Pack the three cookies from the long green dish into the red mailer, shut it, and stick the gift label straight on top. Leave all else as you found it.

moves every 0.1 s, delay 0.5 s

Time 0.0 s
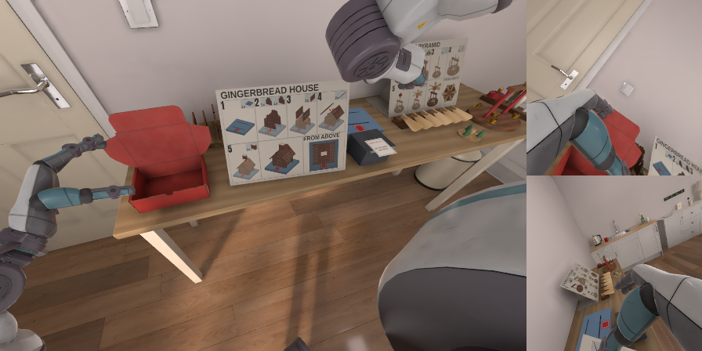C549 R573550382511558581599503485119t521486652i530630654m506630655e608443305 L417576328569518570562536430119t521513652i530370654m506370654e411640177

hold
R500498500e504501501 L500498500
R500493500e512503502 L500493500e495491498
R500487500e517501503 L500486500e492483496
R501481500e517496504 L500480500e492477496
R500476500501500500500e516491502 L500475500e493474498
R500472500e516489499 L500471500501500501500e492473500
R500474500e513488499 L500474500e494475499
R500477500e510487500 L500477500e496476499
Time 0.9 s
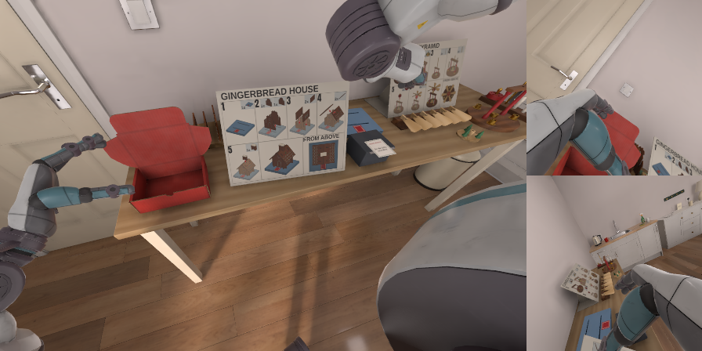C549 R572549382511558581599503485119t521486652i530630654m506630655e610445305 L417576328569518570562536430119t521513652i530370654m506370654e410640177

R500481500e507487503 L500480500e498477498
R500480500500500501500e507486502 L500479500e498476498
R500478500e507485501 L500478500e497474497
R500477499501500500500e507484502 L500476500e497473497
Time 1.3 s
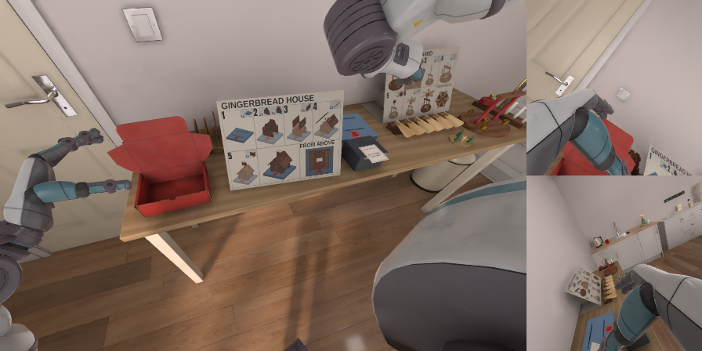C549 R571548383511557581599503485119t521486652i530630654m506630655e616450307 L415574330569518570561537430119t521513652i530370654m506370654e405638178

R500478499e506484503 L500477499e498473497
R500478500e506484503 L500478500e498473496
R500479500e506484503 L500480500e498473496
R501479500e506484502 L500479500e498472496
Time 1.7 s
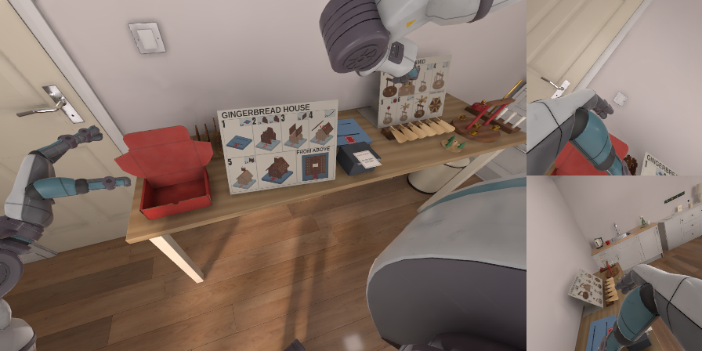C549 R570548386510557581599504485119t521486652i530630654m506630655e617455310 L414574332569518570561538430119t521513652i530370654m506370654e402638180

R500480500e505484503 L500479500e499472495
R500480500e504484504 L501480500e499471495
R500482500e504485505 L500483500e499471494
R500486501e503486506 L500487500e500471492
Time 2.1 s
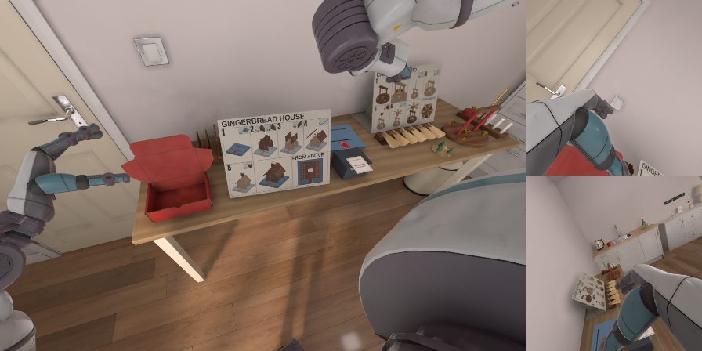C549 R567549389510557582599504485119t521486652i530630654m506630655e618459314 L411575336569518570561538431119t521513652i530370654m506370654e398638182

R499492501499500500500e500489508 L499493500499500500500e500473491
R499499501e499496508 L500502500499500499500e500484492
R499503501499500499500e500501505 L499505500499500499500
hold
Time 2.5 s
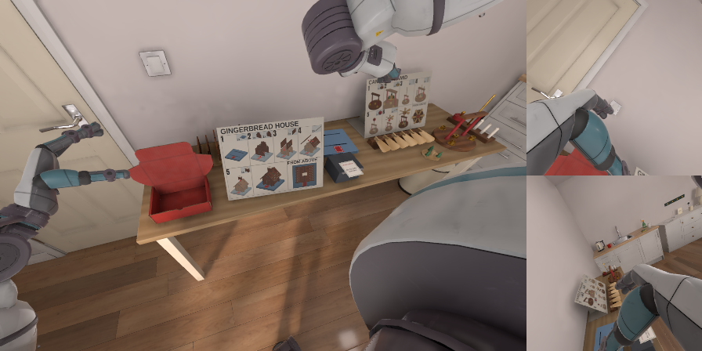C549 R564551394510557582599504485119t521486652i530630654m506630655e616463320 L408577340569518570561538431119t521513652i530370654m506370654e394637185

hold
hold
hold
B500498501
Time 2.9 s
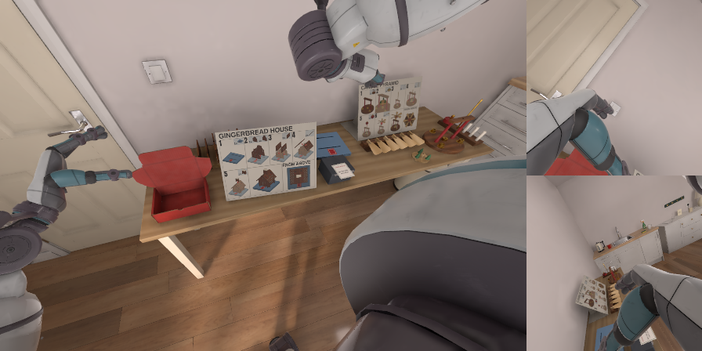C549 R560556399511557581599504484119t521486652i530630654m506630655e613467328 L404583345569518570561537430119t521513652i530370654m506370654e390635187

B502494503
B504489505
B506483508
B508478511
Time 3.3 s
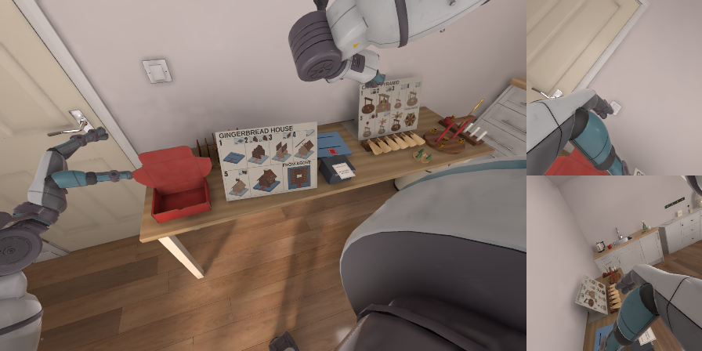C549 R560557399511558581599503484119t521486652i530630654m506630655e613467329 L404583345569518570561536430119t521514652i530370654m506370654e391634186

B509473513
B510470514
L501499501 B511467516
B512465517
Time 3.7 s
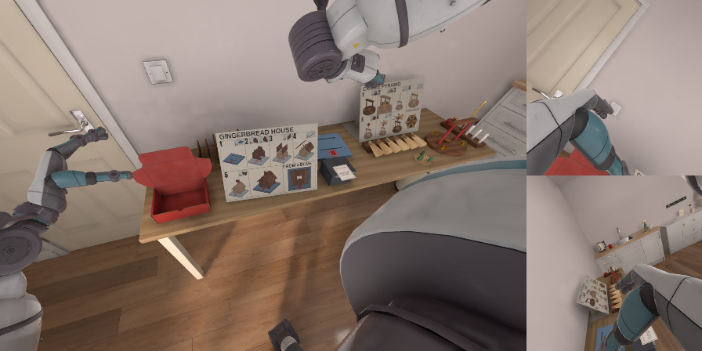C549 R560556399511557581599503485119t521486652i530630654m506630655e613467329 L404583345569518570562537430119t521514652i530370654m506370654e391634187

B513464518
B513463518
B513463518
B512464517
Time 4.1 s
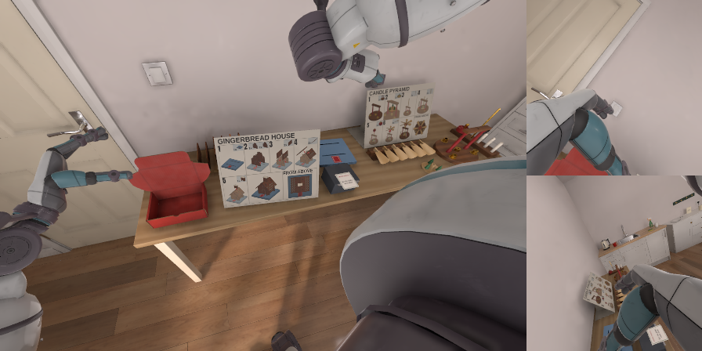C549 R560557399511558581599503484119t521486652i530630654m506630655e613467327 L404583345569518570561536430119t521514652i530370654m506370654e389634185

B511467516
B510470515
B509473513
B508477511
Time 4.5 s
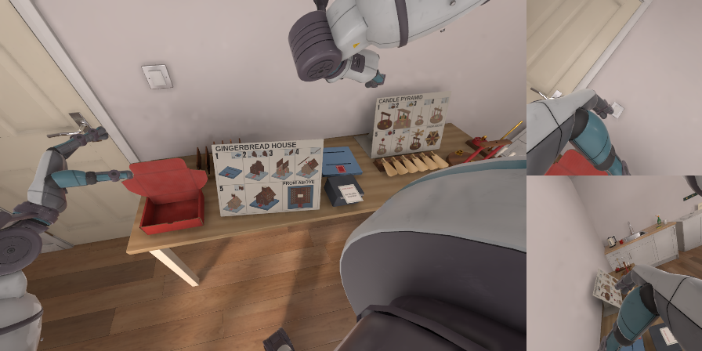C549 R560557399511558581599503484119t521486652i530630654m506630655e612467326 L404583345569518570561536430119t521514652i530370654m506370654e389634185

B507482509
B505487507
B502493504
hold
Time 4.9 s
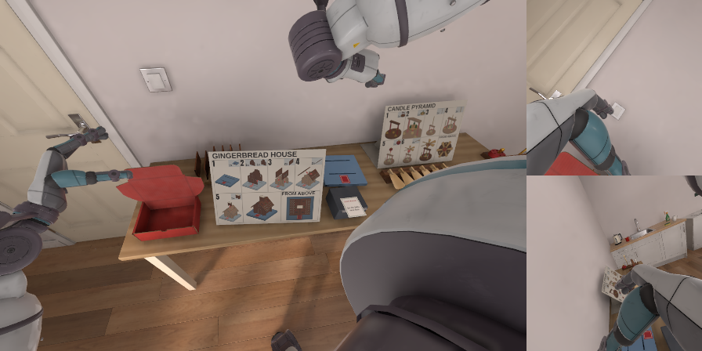C549 R560557399511558581599503484119t521486652i530630654m506630655e612467327 L404583345569518570561537430119t521514652i530370654m506370654e389634185

hold
hold
hold
hold
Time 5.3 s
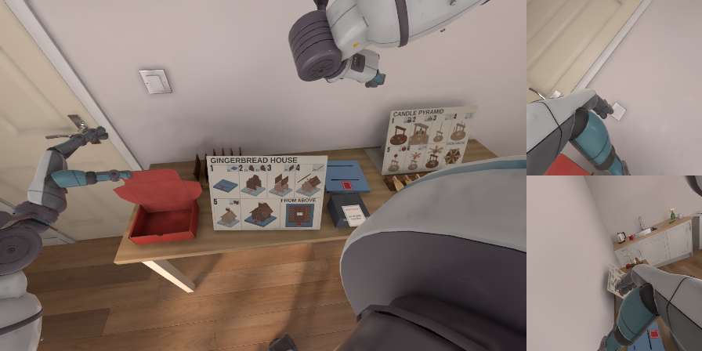C549 R560557399511558581599503484119t521486652i530630654m506630655e613467327 L404583345569518570561536430119t521514652i530370654m506370654e390634185

hold
hold
hold
hold
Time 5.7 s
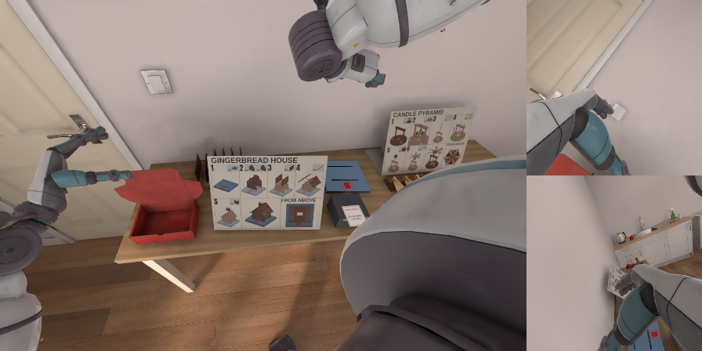C549 R560556399511557581599503484119t521486652i530630654m506630655e613467329 L404583345569518570561537430119t521514652i530370654m506370654e391634187

Ri499500500m500495500
Ri496500500m500471496
Ri494500499m501438475
Ri493500499m502437452
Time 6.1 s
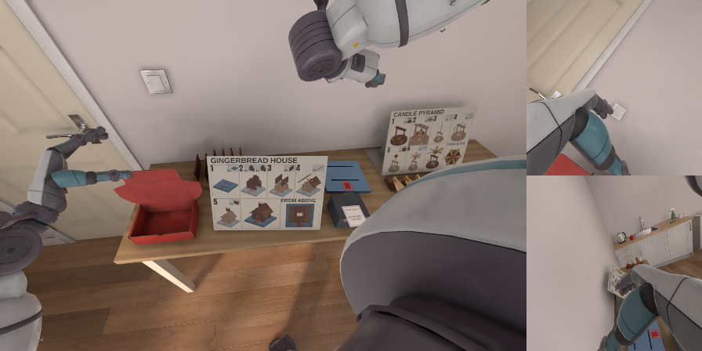C549 R560557399511558581599503484119t521486652i530630654m506630655e613467328 L404583345569518570561536430119t521514652i530370654m506370654e390634186

Rm502459448
Rm502484468
Rm501496489
Rm501498493
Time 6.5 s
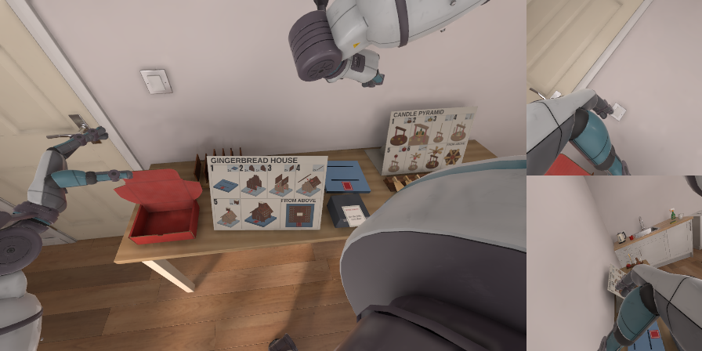C549 R560557399511558581599503484113t521486652i527629654m506611653e613467328 L404583345569518570561536430119t521514652i530370654m506370654e391634186

hold
Rm500499496
hold
Ri500497501
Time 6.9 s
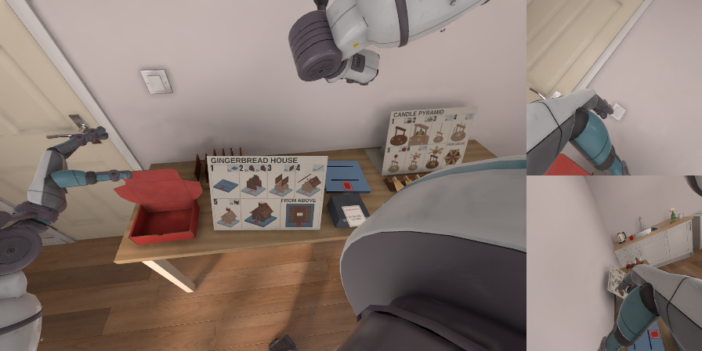C549 R560556399511557581599503484086t521486652i522630653m508555599e613467329 L404583345569518570561537430119t521514652i530370654m506370654e391634186

R499503501499501502500t500504501i500489502 L497502496499499500500
R497507503498503505500t500507502i500486502 L491504491498498500500
R494512505497505510500t500510501i500486501 L485507485497496500500
R492514507496508514500t500510500i500489500 L481508481497494499500
R491517507495510518500t500511500i500489500 L478510477496493499500
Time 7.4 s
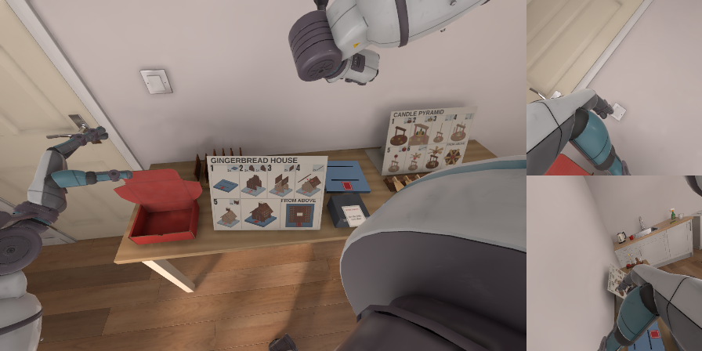C549 R560557399511558581599503484085t521486652i522630653m509554593e613467329 L404583345569518570561537430119t521514652i530370654m506370654e390634186

R490518507493512522500t500510500i500489495 L475510475494492499500
R490519507492514525500t500510500i501489489 L472511473493490498500
R491519508491515528500t500510499i502491485 L471512472493489498500
R491520508491516530500t500510493i501497491 L470513472493488498500
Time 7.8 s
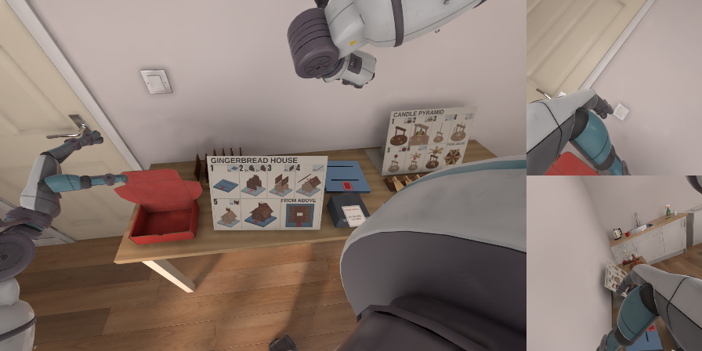C549 R559559400510560579598510480071t522493654i522615655m509554593e614470330 L401585342567520572564535431119t521514652i530370654m506370654e391634182

R491519507491516530500t501511487i501497492 L470513473492486497500
R492519507491516530500t502510482i501497495 L470514473492485496500
R493518507491516530500t501505490 L470513473492484496500
R494516506492513526500t501504492 L475510476493486497500
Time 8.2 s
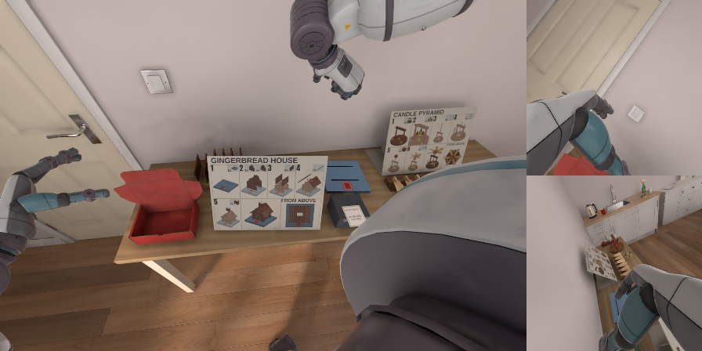C549 R554567403503569572585536462050t522506653i522599650m509554593e622482334 L390589331558524578572528437119t521514652i530370654m506370654e395635171

R495512504495510519500t500501501i501498499m500500499 L482507483495489498500
R495509503496507514500t500505501i501494498m500500497e511533495 L486506487496491499500
R494508503496506512500t500500499i500500499m500501500e507506493 L486506488496492499500
R495507502496507513500t500500497i499502501m500500501e506485489 L486506487496492498500
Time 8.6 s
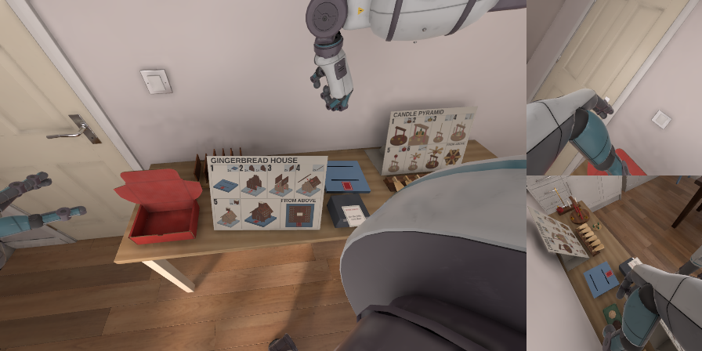C549 R550575405490576564556558441035t523519644i524594638m509554593e635503334 L378594321546530584583519448119t521514652i530370654m506370654e405639163

R494512502494510518500e509475483 L482508481495488497500
R494516504493514525500 L478509474494483497500
R495518505491516530500 L476509469494480497500
R495519506491517531500 L476509468493480497500
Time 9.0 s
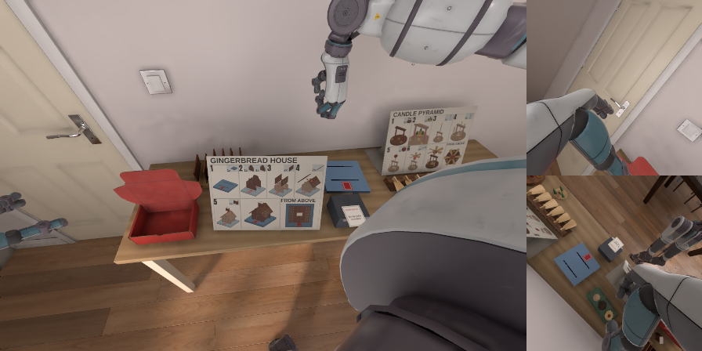C549 R547581407473576560520565427027t524524637i525590635m509554592e642526332 L367599311530536588593512464119t521514652i530370654m506370654e412643162

R493520506491517531500 L477509467493479496500
R491521506492516531500 L478508466494479497500
R491522506492516530500 L481507465494479498500
R491523506492516530500 L484504464494480498500e514507510
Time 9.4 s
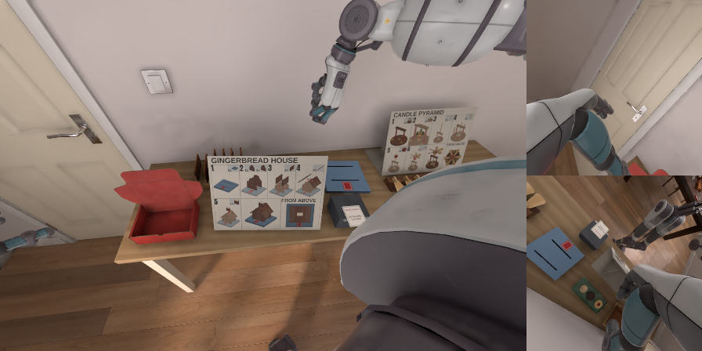C549 R544586409463572558492560421028t524524634i524592635m509554593e646519327 L359602303516541590598506480119t521514652i530370654m506370654e420647163

R491523505492515528500 L488502464494482498500e510505505
R490523505493513525500 L491501465495485499500
R490520505495511521500 L493500469496487500500
R491519505496510517500 L495500473497490500500
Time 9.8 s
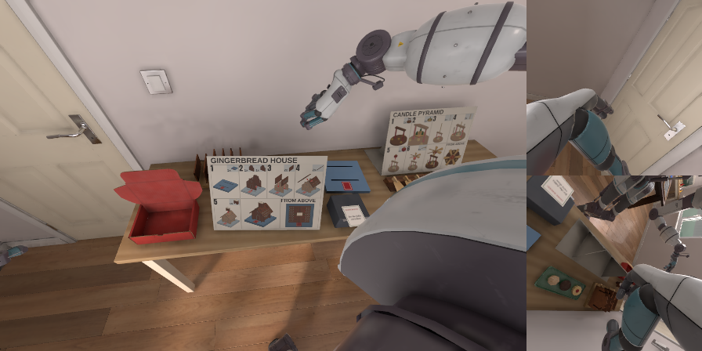C549 R540594411448560561450536421028t524524634i524592636m509554593e650518321 L348606288492548587600500510119t521514652i530370654m506370654e430652167

R493515503497507513500 L498499478497492500500
R495511502499505509500 L499499482498494500500
R497506501 L500498490
R499502500500501501500
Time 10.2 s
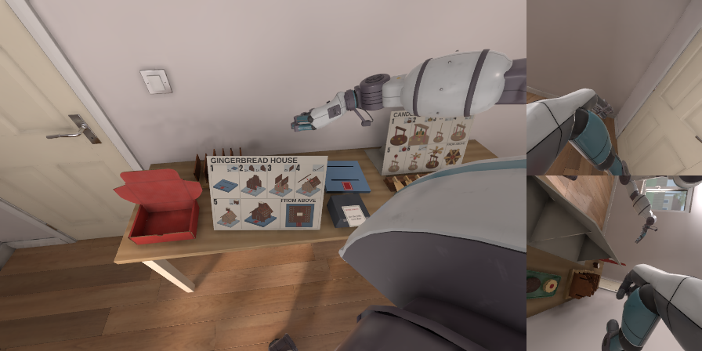C549 R535602414441546566426501433028t524524634i524592636m509554593e652527320 L341608272472554579594499535119t521514652i530370654m506370654e436654169

L499500500
R500500500
hold
hold
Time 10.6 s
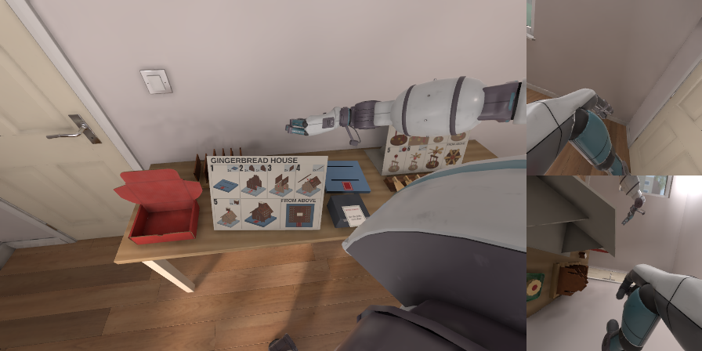C549 R532609416440537571420483442028t524524634i524592636m509554593e651534322 L340607262462557573589500546119t521514652i530370654m506370654e440655168

hold
R498500501
R495500502500501500500
R491500504499502500500
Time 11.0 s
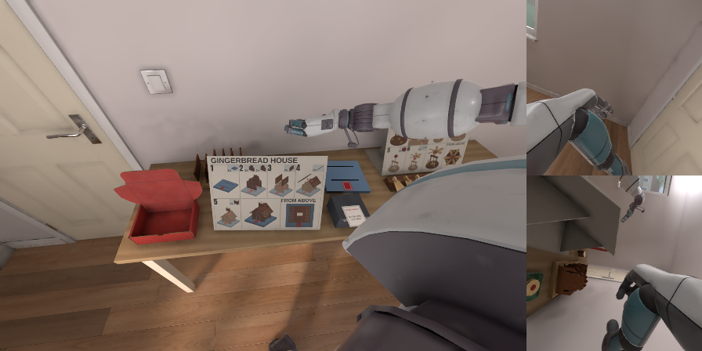C549 R532609416441537572420482443028t524524634i524592636m509554593e651534323 L340607261462557573589500546119t521514652i530370654m506370654e440655168

R487499506498502500500
R483499508498503499500
R480500509498504499500
R477500509497505499500
R475500509496506500500
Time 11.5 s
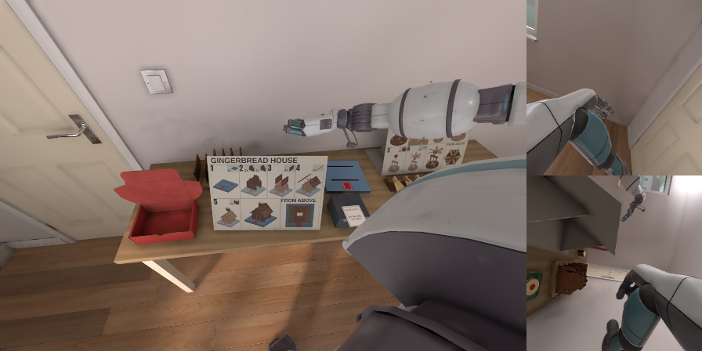C549 R531609417441537572419482444028t524524634i524592636m509554593e650535323 L339607261462557573589500546119t521514652i530370654m506370654e440655168

R474499509496507500500
R473501509495507500500
R473502508494508500500
R474502507494509500500e489517512 Le500500499
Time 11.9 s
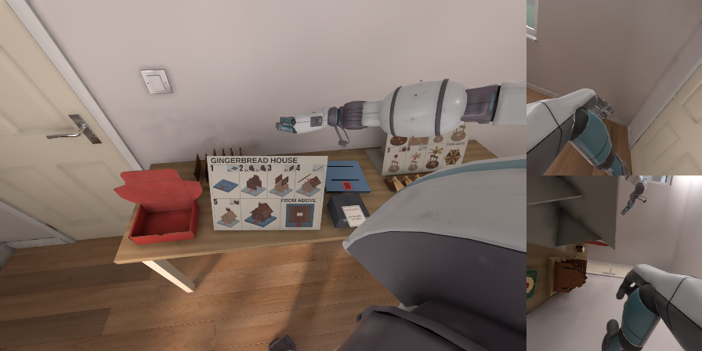C549 R525609420444539573417481447028t524524634i524592636m509554593e648538327 L339607261462557573589500546119t521514652i530370654m506370654e440655168

R475502506493510500500e490521510
R475504506491512500500e489526511
R473505506488514501500e487534510
R478505506488514501500e488535507
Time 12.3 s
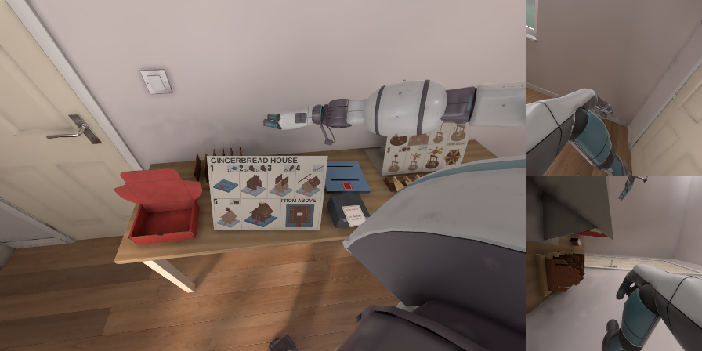C549 R512610424452545575412477458028t524524634i524592636m509554593e644543333 L339607261462557573589500546119t521514652i530370654m506370654e440655169

R485506505489513501500e490532504
R492506502490512501500e492529501
R497506500490511500500e494528498
R500508498489511500500e496528496
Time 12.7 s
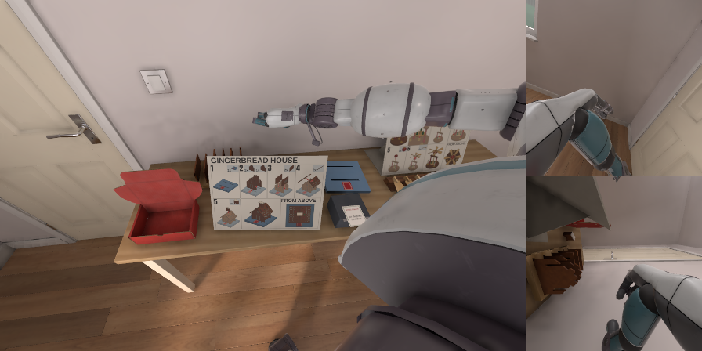C549 R504611426461552576408474471028t524524634i524592636m509554593e640549337 L339607261462557573589500546119t521514652i530370654m506370654e440655168

R503507498489511501500e496527495
R506509498490511500500e497526493
R509507498491510500500e498523492
R510508497491510500500e499521492
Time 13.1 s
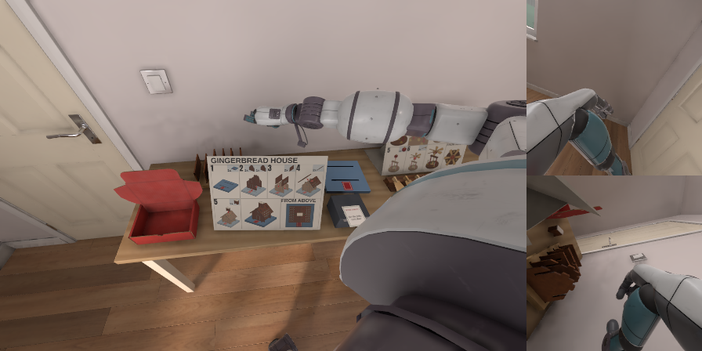C549 R499615428475565572405470493028t524524634i524592636m509554593e636562339 L339607261462557573589500546119t521514652i530370654m506370654e440655168

R511510496491509500500e499519492
R511506497493508500500e500516492
R510505497494506499500e500514493
R509506497495505499500e500512494
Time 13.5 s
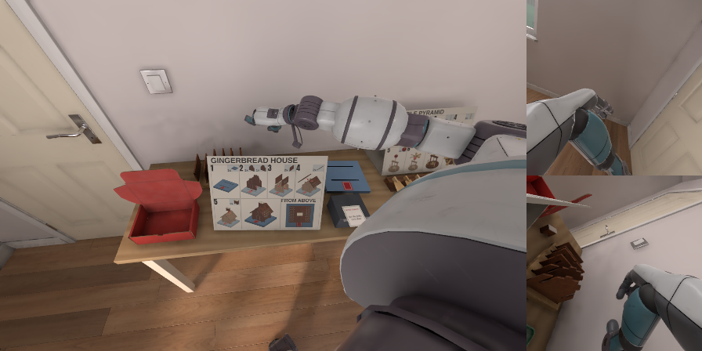C549 R501618427485575564406470513028t524524634i524592636m509554593e634573337 L339607261462557573589500546119t521514652i530370654m506370654e440655168

R507502498496504500500e500508495
R505502498
R502502499499501499500
hold
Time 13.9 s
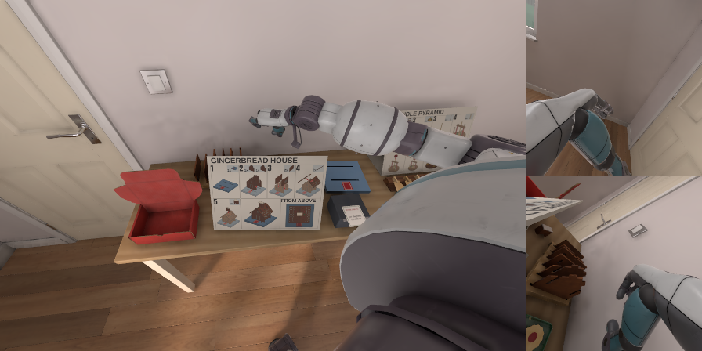C549 R506622425492582556408472528028t524524634i524592636m509554593e634581333 L340607261462557573589500546119t521514652i530370654m506370654e440655168

hold
hold
R507507500497502501500
R514515500493505501500
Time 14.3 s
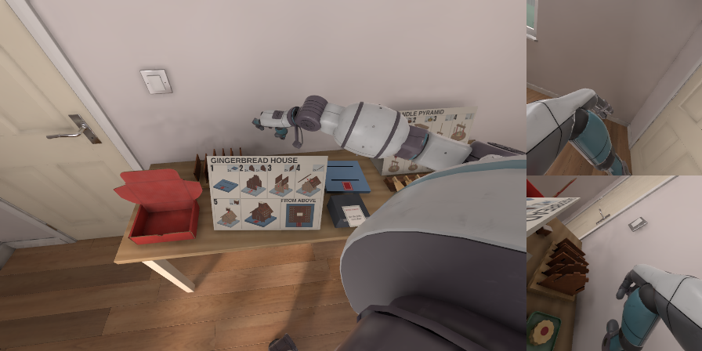C549 R509623424494585552410474533028t524524634i524592636m509554593e635584331 L340607261462557573589500546119t521514652i530370654m506370654e440655168

R521522501489507501500
R526527501486508502500
R531533500482509504500
R535538500478511505500
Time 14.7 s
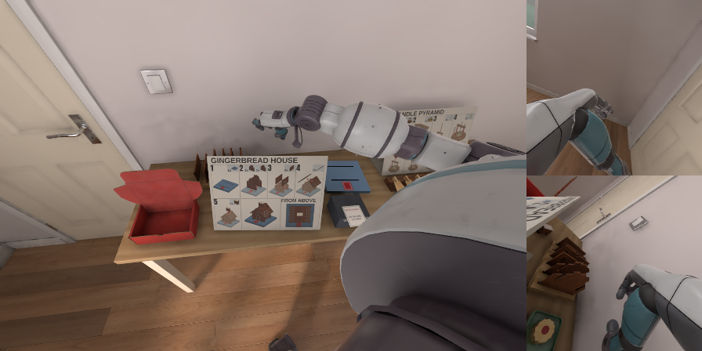C549 R509624423495585552410474534028t524524634i524592636m509554593e635584331 L340607261462557573589500546119t521514652i530370654m506370654e440655168

R539540500476511507500e508488496
R540541500475511508500
R540540500476510509500
R538538501479510510500
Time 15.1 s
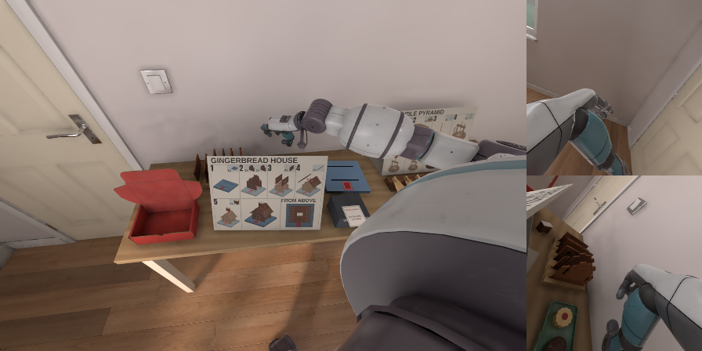C549 R519634423497593536415479547028t524524634i524592636m509554593e637581329 L340607261462557573589500546119t521514652i530370654m506370654e440655168

R535535500483509509500
R530531500486507507500
R523524499490504505500
R516516500494503504500
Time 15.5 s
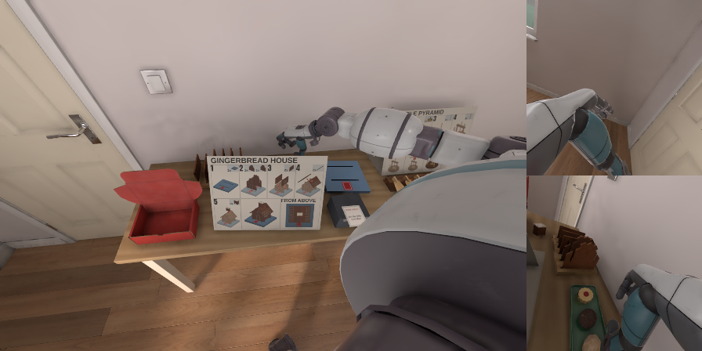C549 R535651422490599503425490566028t524524634i524592636m509554593e641577327 L339607261462557573589500546119t521514652i530370654m506370654e440655168

R509509500497502502500
hold
hold
hold
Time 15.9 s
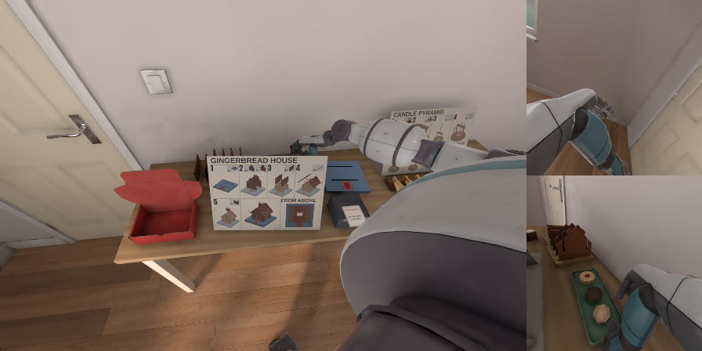C549 R548666421476595481434498575028t524524634i524592636m509554593e641583323 L339607261462557573589500546119t521514652i530370654m506370654e440655168

R491500498
R481502496
R474505495
R474508494
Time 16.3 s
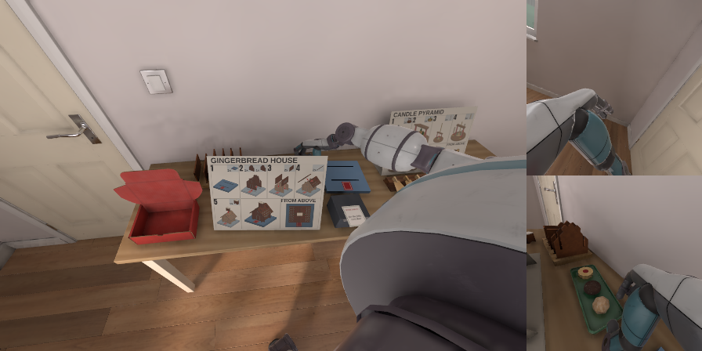C549 R551669420473594478436499577028t524524634i524592636m509554593e641587321 L339607261462557573589500546119t521514652i530370654m506370654e440655168

R482512496
R493516498
R500516500500500500500
R500512500
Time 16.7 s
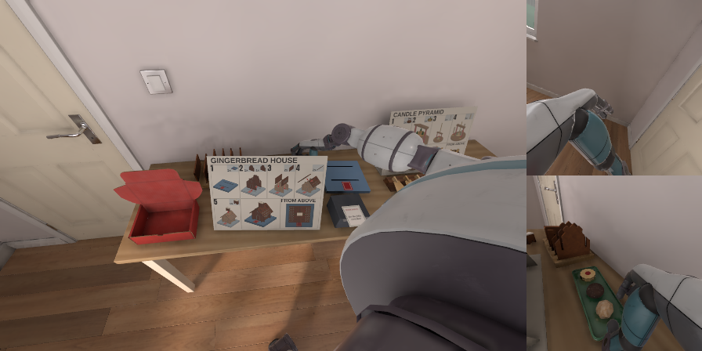C549 R546669419473594478436500577028t524524634i524592636m509554593e640588322 L339607261462557573589500546119t521514652i530370654m506370654e440655168

R499507500
R500503500
L500500500
hold
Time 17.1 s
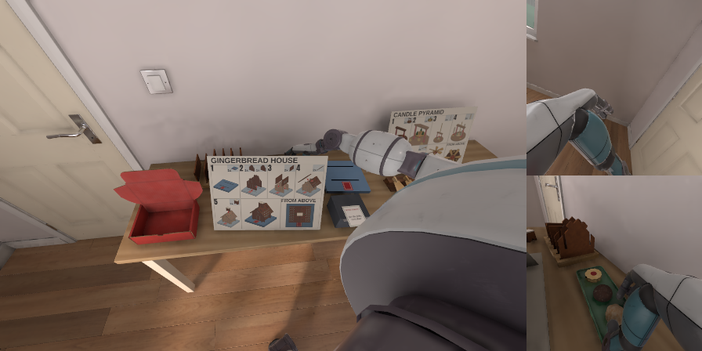C549 R540675418473594478436500577028t524524634i524592636m509554593e636593323 L340607261462557573589500546119t521514652i530370654m506370654e440655168

hold
R500501500
R500502500
R500503500
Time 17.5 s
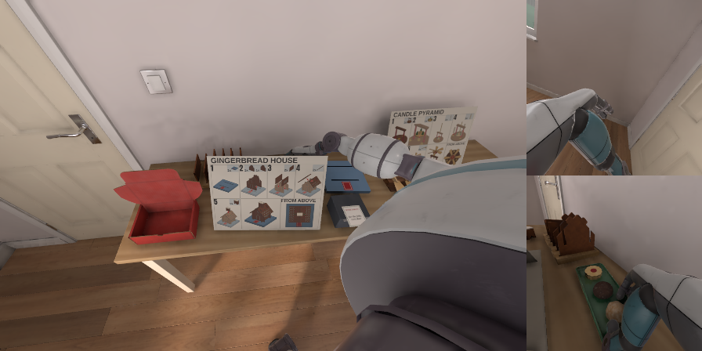C549 R540677418473594478436500577028t524524634i524592636m509554593e635595323 L340607261462557573589500546119t521514652i530370654m506370654e440655168

R500502500
R500502500
R500502500
R500502500
R500502500t500501500i500499500
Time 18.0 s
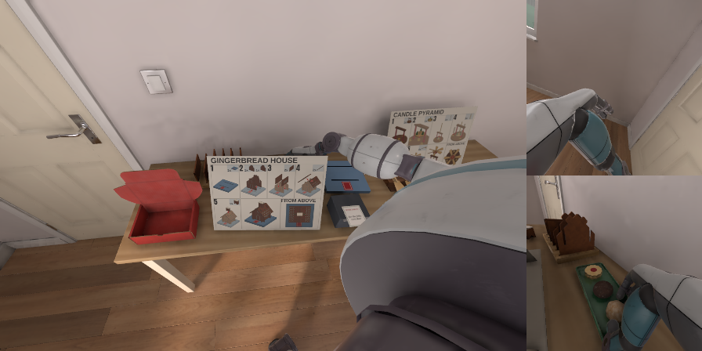C549 R540678418473594478436500577028t524524634i524592636m509554593e635595322 L340607261462557573589500546119t521514652i530370654m506370654e440655168

Rt500504500i500496500
hold
Rt501505500i501495500
Rt500504500i501494500
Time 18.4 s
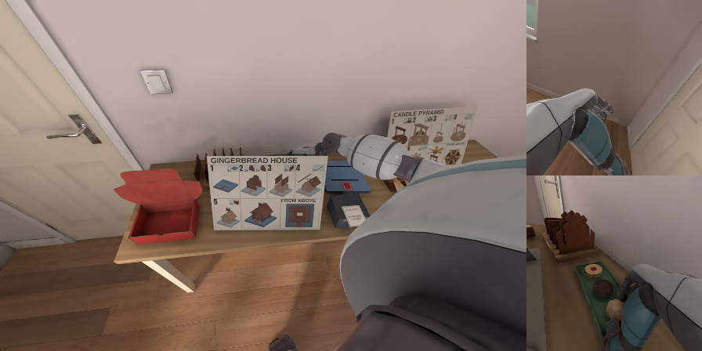C549 R540679418473594478436500577028t524524634i524592636m509554593e634596322 L340607261462557573589500546119t521514652i530370654m506370654e440655168

Rt500499499i500499499
R499501500t500501499i500498499m500500498
R500502500t500502498i500497498m500499496
Rt500504499
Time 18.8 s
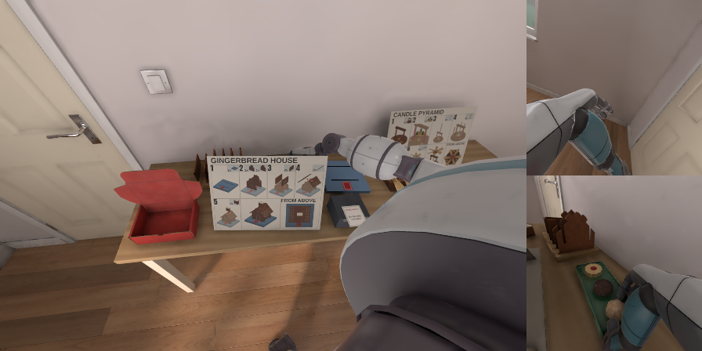C549 R540679418473594478436500577024t524527634i525589636m509554593e634596322 L340607261462557573589500546119t521514652i530370654m506370654e440655168

Ri501496499m500500496
R500502500m500500496
Rm500500496
Rm500500496
hold
